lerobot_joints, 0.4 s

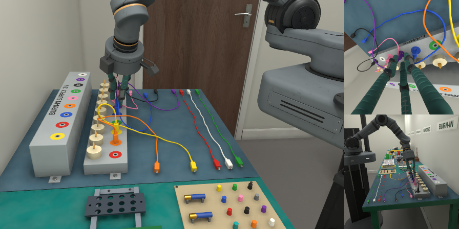R joints -1 -63 49 94 -54 44 8, 520 347 72, 42 -8 -91, -89 17 -42, 22. Torso joints 767. Base. Camera -219 686 415, 72 -54 -44, -57 -82 6
{"j1.pos": -0.8, "j2.pos": -63.3, "j3.pos": 49.2, "j4.pos": 93.9, "j5.pos": -53.6, "j6.pos": 43.7, "j7.pos": 7.7, "grip.pos": 17, "t1.pos": 766.8, "forward.pos": 0.0, "left.pos": 0.0, "turn_left.pos": 0.0}

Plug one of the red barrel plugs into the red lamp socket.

{"j1.pos": -12.6, "j2.pos": -54.5, "j3.pos": 40.5, "j4.pos": 94.1, "j5.pos": -52.0, "j6.pos": 64.7, "j7.pos": -23.0, "grip.pos": 17, "t1.pos": 766.7, "forward.pos": 0.1, "left.pos": 0.0, "turn_left.pos": 0.0}
